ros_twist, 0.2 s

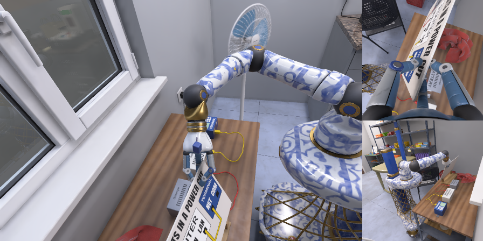R 464 309 258, -15 64 -75, 96 -9 -27, 1, tips 0 -8 145, 1 6 144, -9 6 142. Base. Camera 331 585 771, 36 -67 -65, -93 -34 -16

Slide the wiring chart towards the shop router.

twist: {linear: {x: -0.005, y: -0.159, z: 0.001}, angular: {x: 0.00, y: 0.00, z: 0.00}}
gripper: {position: 0.020}
thumb: {thumb_x: 0.000, thumb_y: 0.000, thumb_z: 0.000}
index: {index_x: 0.000, index_y: 0.000, index_z: 0.000}
middle: {middle_x: 0.000, middle_y: 0.000, middle_z: 0.000}
cmd_vel: {linear: {x: 0.000, y: 0.000}, angular: {z: 0.00}}
